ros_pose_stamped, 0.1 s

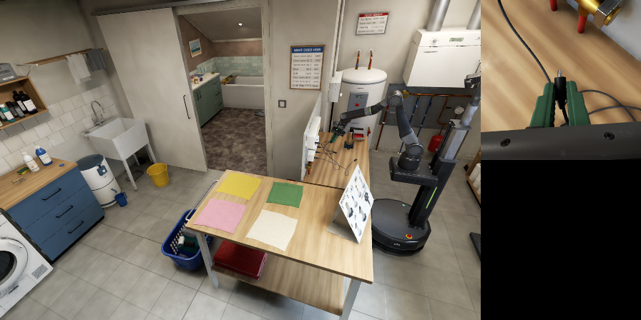R 661 3 149, 36 40 -84, 74 -67 0, 13. Base. Camera 601 1948 1252, 37 -74 -56, -92 -39 -9
pose: {position: {x: 0.6606, y: 0.0032, z: 0.1485}, orientation: {x: -0.876, y: -0.390, z: -0.259, w: 0.116}}
gripper: {position: 0.0126}
base: {forward: 0.0000, left: 0.0000, turn_left: 0.000}

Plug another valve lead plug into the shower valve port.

pose: {position: {x: 0.6582, y: 0.0268, z: 0.1660}, orientation: {x: -0.920, y: -0.271, z: -0.271, w: 0.081}}
gripper: {position: 0.0000}
